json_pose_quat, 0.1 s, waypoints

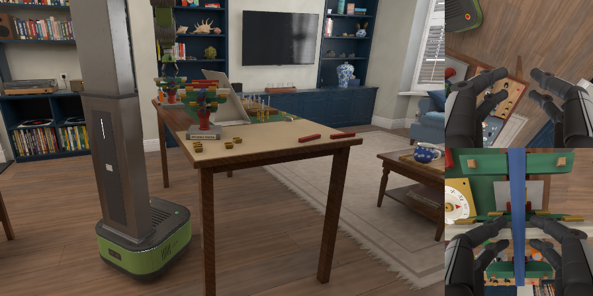R 514 177 1029, -1 -2 -100, -76 65 0, 30, tips 18 -23 146, 18 23 146, -18 23 147, -18 -23 147. L 482 574 1199, 0 -1 -100, 27 96 0, 30, tips 18 23 146, 18 -23 146, -18 -23 147, -18 23 147. Base. Camera -912 -1092 1158, 81 49 -33, 51 -86 -1
{"right": {"position": [0.514, 0.177, 1.029], "rotation": [0.008, 0.420, -0.907, 0.005], "gripper": 0.030, "thumb": [0.018, -0.023, 0.146], "index": [0.018, 0.023, 0.146], "middle": [-0.018, 0.023, 0.147], "ring": [-0.018, -0.023, 0.147]}, "left": {"position": [0.482, 0.574, 1.199], "rotation": [0.002, 0.135, 0.991, -0.002], "gripper": 0.030, "thumb": [0.018, 0.023, 0.146], "index": [0.018, -0.023, 0.146], "middle": [-0.018, -0.023, 0.147], "ring": [-0.018, 0.023, 0.147]}, "base": [0.000, 0.000, 0.000]}

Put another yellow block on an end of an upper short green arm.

{"right": {"position": [0.506, 0.169, 1.055], "rotation": [0.006, 0.422, -0.907, 0.002], "gripper": 0.029, "thumb": [0.018, -0.022, 0.146]}, "left": {"position": [0.482, 0.573, 1.199], "rotation": [0.002, 0.140, 0.990, -0.004], "thumb": [0.018, 0.022, 0.146], "index": [0.018, -0.022, 0.146]}, "base": [0.000, 0.001, 0.001]}
